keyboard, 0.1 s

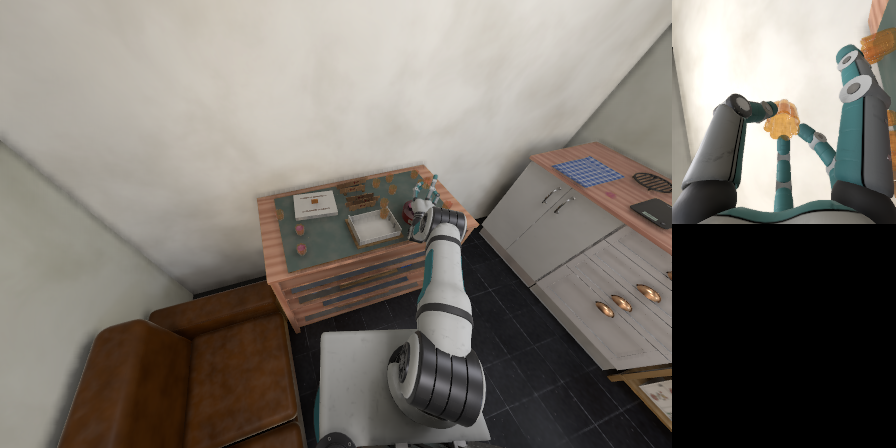R 439 727 833, 29 -34 90, -92 14 35, 37, tips 0 -26 146, 89 -29 145, 14 21 146, -17 22 147, -89 -29 145. Base. Camera 899, 0 77 64, 100 0 0

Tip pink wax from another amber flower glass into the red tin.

> x15
